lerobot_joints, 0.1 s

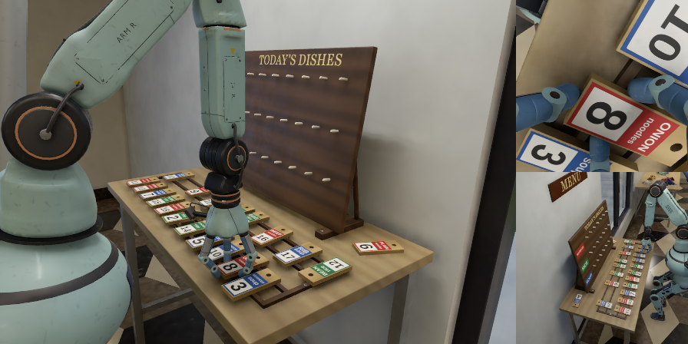R joints 12 28 144 -24 -2 11, 254 -70 775, 1 -2 -100, 100 2 1, 46, tips 0 -28 145, 29 15 146, -29 14 146. Torso joints 253. Base. Camera -85 -668 1201, 54 79 -29, 82 -57 1
{"j1.pos": 12.5, "j2.pos": 28.2, "j3.pos": 143.7, "j4.pos": -24.3, "j5.pos": -1.9, "j6.pos": 10.8, "grip.pos": 32, "thumb_x.pos": 0.0, "thumb_y.pos": -28.1, "thumb_z.pos": 144.8, "index_x.pos": 29.2, "index_y.pos": 14.5, "index_z.pos": 145.7, "middle_x.pos": -29.2, "middle_y.pos": 14.3, "middle_z.pos": 145.7, "t1.pos": 252.8, "forward.pos": 0.0, "left.pos": 0.0, "turn_left.pos": 0.0}

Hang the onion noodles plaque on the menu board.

{"j1.pos": 11.9, "j2.pos": 24.4, "j3.pos": 145.3, "j4.pos": -38.8, "j5.pos": -2.6, "j6.pos": 25.4, "grip.pos": 22, "thumb_x.pos": 0.0, "thumb_y.pos": -18.4, "thumb_z.pos": 141.3, "index_x.pos": 9.2, "index_y.pos": 7.6, "index_z.pos": 138.7, "middle_x.pos": -9.3, "middle_y.pos": 7.2, "middle_z.pos": 138.7, "t1.pos": 252.8, "forward.pos": 0.0, "left.pos": 0.0, "turn_left.pos": 0.0}
